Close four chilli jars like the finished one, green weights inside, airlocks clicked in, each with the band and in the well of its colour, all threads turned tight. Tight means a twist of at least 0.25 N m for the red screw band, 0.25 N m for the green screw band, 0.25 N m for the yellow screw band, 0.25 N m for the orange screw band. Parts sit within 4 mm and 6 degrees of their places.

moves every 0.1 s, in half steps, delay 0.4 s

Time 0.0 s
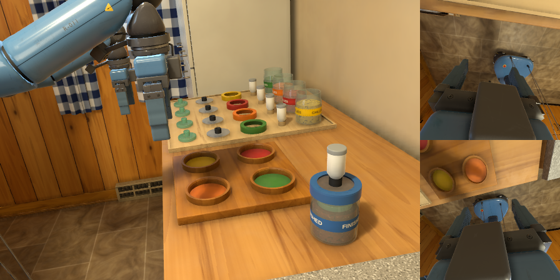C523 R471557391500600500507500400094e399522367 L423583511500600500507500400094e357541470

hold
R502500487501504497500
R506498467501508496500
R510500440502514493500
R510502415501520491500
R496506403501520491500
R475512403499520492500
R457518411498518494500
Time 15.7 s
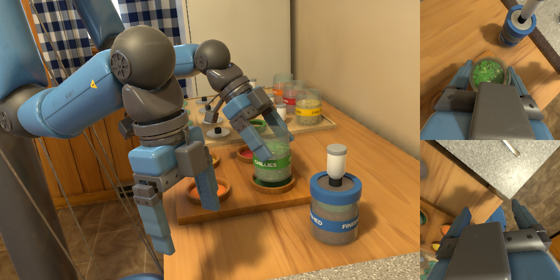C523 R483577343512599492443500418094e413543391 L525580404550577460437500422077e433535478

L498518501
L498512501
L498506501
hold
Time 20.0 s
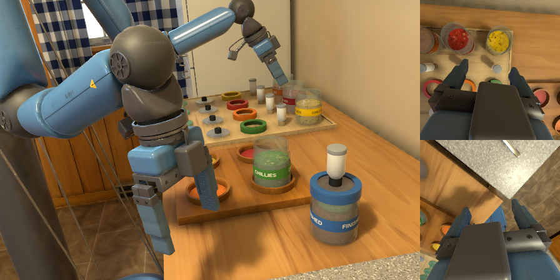C523 R483577343512599492443500418094e413543391 L546570511544590501503499400094e442535505

L518504601500480506500
L519506599500480506500
L518508595500480506500
L513512580499484504500
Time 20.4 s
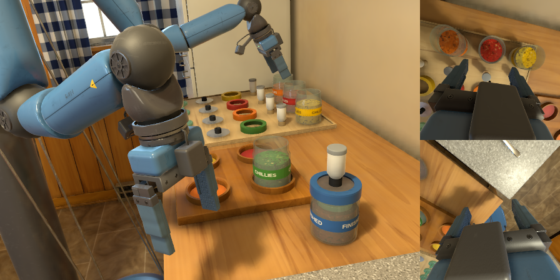C523 R483577344512599492443500418094e413543391 L550571534539592507519499402094e450530513

L509514554499490503500
L505512530501494502500
hold
hold
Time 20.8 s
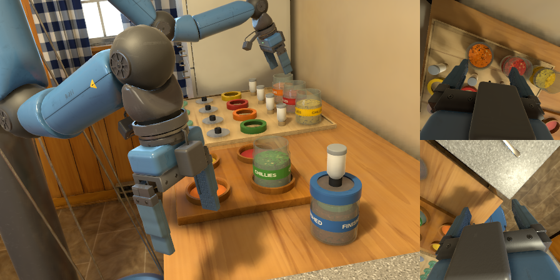C523 R483577344512599492443500418094e413543391 L554573554533594511532499405094e459522521

hold
hold
hold
L509518503
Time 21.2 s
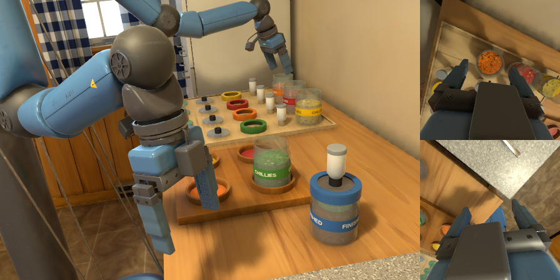C523 R483577344512599492443500418094e413543391 L554575558532594512535500406094e461520523

L518538505
L516548503
L511550503
L505544503
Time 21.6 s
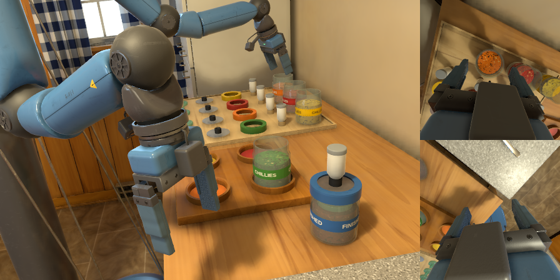C523 R483577344512599492443500418094e413543391 L555577558532594512535500406094e462519524

L500534500
L500518500
hold
hold
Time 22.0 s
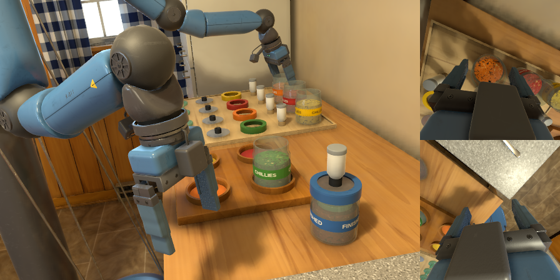C523 R483577344512599492443500418094e413543391 L558589559532594512535500406094e466514525

L498500501500500500474
hold
hold
hold
hold
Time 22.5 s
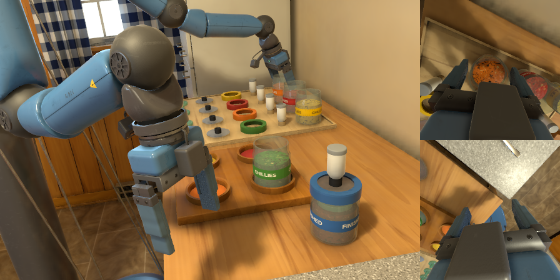C523 R483577343512599492443500418094e413543391 L558590559532594512535500406094e467514525

L499498498
L499494498
L499476496
L498448494500502500500
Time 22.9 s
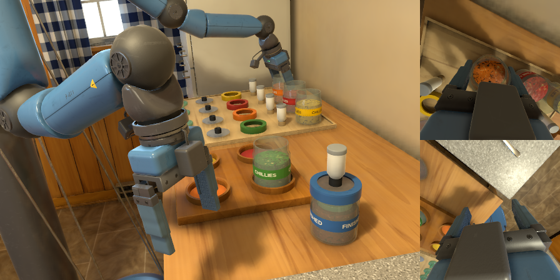C523 R483577344512599492443500418094e413543391 L558590559532594512535500406077e467514525

L497420490499504498500
L491404484499504498500
L486400471500506500500
L482408457500510500500
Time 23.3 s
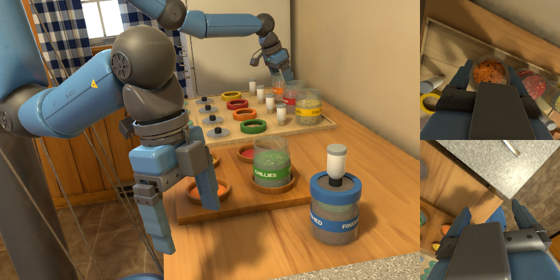C523 R484577344512599492443500418094e413543391 L558585558532594512534500406077e465516524

L473436435500518500500
L464468415500522500500
L459492406500524500500
L459504404500526500500
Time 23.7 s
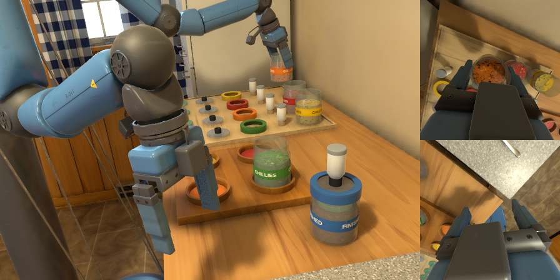C523 R483577344512599492443500418094e413543391 L554563551533594509528500404077e460521521

L458508402500526500500
L458510402500524500500
L458510402500524500500
L459510404500526500500
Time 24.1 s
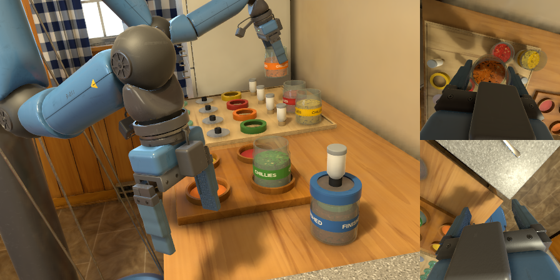C523 R483577344512599492443500418094e413543391 L547562533534594504512500401077e451529513

L457510405500526500500
L457508405498526501500
L459508404498524501500
L459510404500524500500
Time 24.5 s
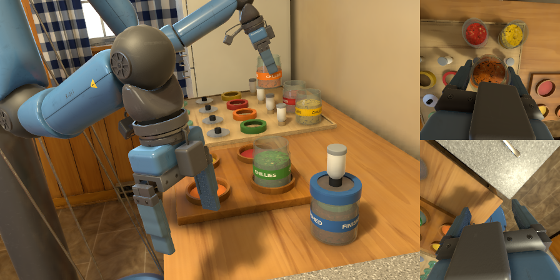C523 R483577344512599492443500418094e413543391 L537564511534594498493500400077e442535506

L457510405500524500500
L457508405500526500500
L457508405500526500500
L457508405498524501500
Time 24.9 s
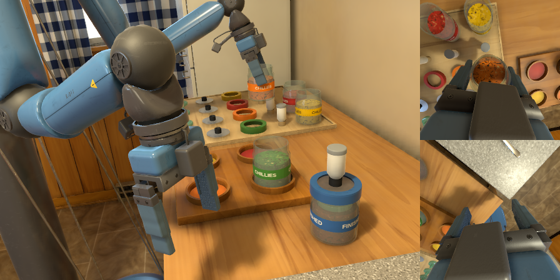C523 R483577344512599492443500418094e413543391 L527567487533594490471500404077e433538500

L457508405498524501500
L457510405500526500500
L457510407500526500500
L457508407498524501500
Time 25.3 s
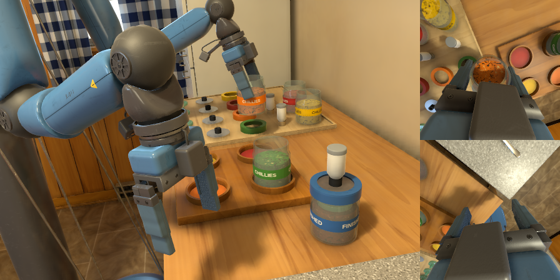C523 R483577344512599492443500418094e413543391 L517570466530594484454500411077e427540496

L457508405498524501500
L457508405500524500500
L457508407500524500500
L457508407500526500500
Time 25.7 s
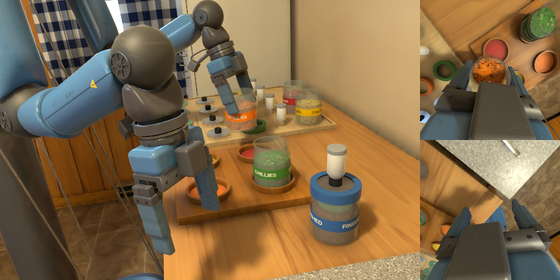C523 R483577343512599492443500418094e413543391 L509572447527594479439500421077e424540492

L457508405498526501500
L457508407498524501500
L459510410500524500500
L463510417499522498500
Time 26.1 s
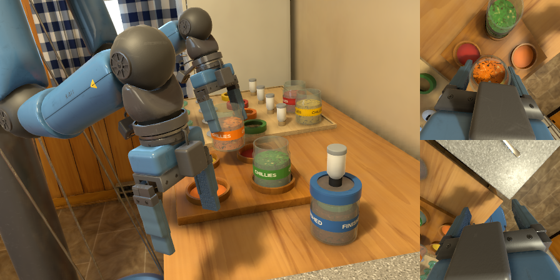C523 R483577343512599492443500418094e413543391 L499575426523594475425500434077e424540487

L472514438498516501500
L481514460498510501500
L491508484
L499498498500502500500
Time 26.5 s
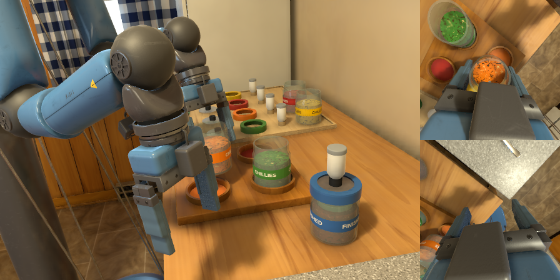C523 R483577343512599492443500418094e413543391 L490578406518594471414501448077e425538480

L501496502
hold
hold
L501504504
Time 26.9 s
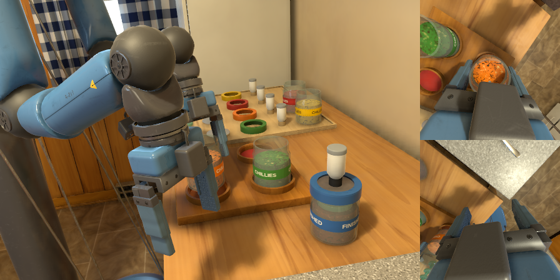C523 R483577343512599492443500418094e413543391 L488580400516594469412500453077e426537477

L503512503
L501520504
L501522502
L499522503
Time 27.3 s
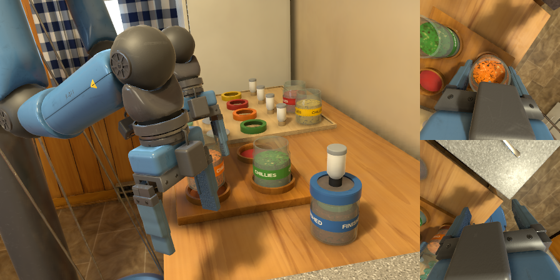C523 R483577343512599492443500418094e413543391 L488581400516594470412500453077e426537478

L500516500
L500508500
hold
hold
